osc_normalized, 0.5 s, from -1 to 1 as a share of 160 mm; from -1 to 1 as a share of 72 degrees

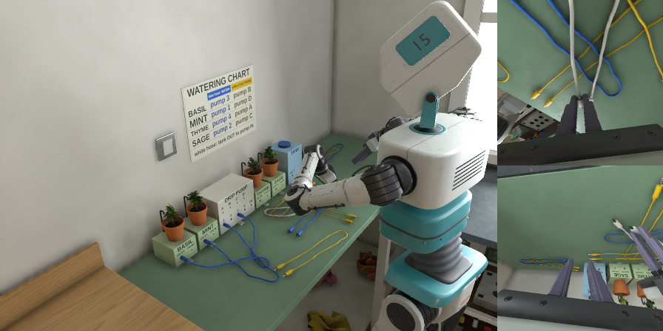R 476 -230 175, 67 0 -74, 0 100 0, 32. L 462 -73 49, -13 -39 -91, 95 -32 0, 13. Base. Camera -502 1090 955, 72 -54 -44, -62 -78 -6

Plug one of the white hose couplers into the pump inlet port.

[0.000, 0.000, 0.000, 0.000, 0.000, 0.000, 0.50, 0.274, 0.481, 0.123, -0.022, -0.005, 0.505, 1.00, 0.000, 0.000, 0.000]
